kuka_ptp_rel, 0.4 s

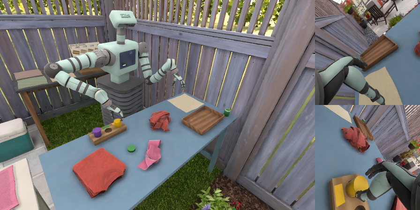R joints -25 90 -12 132 40 -32 53, 293 -355 106, 0 0 -100, 94 34 0, 49, tips 13 9 104, 17 71 106, 3 70 105. L joints 28 -8 7 120 38 -131 44, 476 187 208, 0 0 -100, -100 0 0, 81, tips 13 10 103, 18 -89 104, 3 -90 105. Torso joints 288. Base. Camera 986 -942 775, -45 72 -53, 83 55 4

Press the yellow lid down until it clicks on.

R: GRIP(35.4)
R: SET_thumb({thumb_x -0.4, thumb_y 4.6, thumb_z 0.0})
R: SET_index({index_x 0.2, index_y -6.1, index_z 0.0})
R: SET_middle({middle_x 0.0, middle_y -6.6, middle_z 0.1})
